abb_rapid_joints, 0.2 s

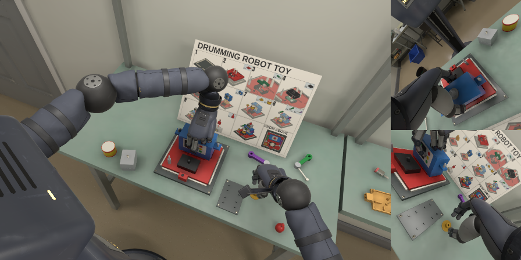R joints 21 68 -25 124 60 -64 19, 465 -286 850, 0 0 -100, 92 40 0, 28, tips 15 26 124, 24 68 126, 6 69 125, -10 40 66, -22 39 60. L joints 90 -6 -95 48 115 -101 -125, 530 -53 887, 20 -2 -98, 98 1 20, 53, tips 15 -10 124, 24 -79 125, 6 -79 124, -10 -42 56, -22 -42 51. Torso joints 617. Base. Camera 65 -207 1591, 56 20 -80, 40 -92 5
T_ROB_R: MoveAbsJ [20.8,68.1,-24.9,123.9,59.9,-64.1,19.1], vmax, fine, tool0;
T_ROB_R: g_MoveTo 27.8;
T_ROB_R: Set_thumb [15.2,25.6,124.4];
T_ROB_R: Set_index [23.5,68.2,125.8];
T_ROB_R: Set_middle [6.1,68.6,125.2];
T_ROB_R: Set_ring [-9.9,40.1,66.0];
T_ROB_R: Set_little [-21.7,38.9,59.9];
T_ROB_L: MoveAbsJ [90.1,-5.6,-94.9,48.2,114.8,-100.5,-124.8], vmax, fine, tool0;
T_ROB_L: g_MoveTo 53.3;
T_ROB_L: Set_thumb [14.7,-10.2,124.2];
T_ROB_L: Set_index [23.7,-78.6,124.6];
T_ROB_L: Set_middle [6.2,-78.5,124.2];
T_ROB_L: Set_ring [-10.3,-42.0,56.1];
T_ROB_L: Set_little [-21.8,-41.6,51.0];
Set_torso [617.1];
Set_base [0.0,0.0,0.0];

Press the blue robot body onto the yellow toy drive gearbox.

T_ROB_R: MoveAbsJ [21.3,67.7,-25.1,123.4,60.1,-64.4,18.7], vmax, fine, tool0;
T_ROB_R: g_MoveTo 28.2;
T_ROB_R: Set_thumb [15.3,25.3,124.4];
T_ROB_R: Set_index [23.6,68.4,125.9];
T_ROB_R: Set_middle [6.1,68.8,125.3];
T_ROB_R: Set_ring [-9.9,40.2,66.1];
T_ROB_R: Set_little [-21.0,38.9,59.4];
T_ROB_L: MoveAbsJ [89.2,-6.2,-95.6,46.7,114.1,-100.1,-125.8], vmax, fine, tool0;
T_ROB_L: g_MoveTo 38.6;
T_ROB_L: Set_thumb [16.8,-45.0,117.3];
T_ROB_L: Set_index [21.9,-64.4,122.9];
T_ROB_L: Set_middle [5.5,-63.9,121.2];
T_ROB_L: Set_ring [-10.3,-42.9,56.1];
T_ROB_L: Set_little [-21.3,-41.6,50.8];
Set_torso [616.2];
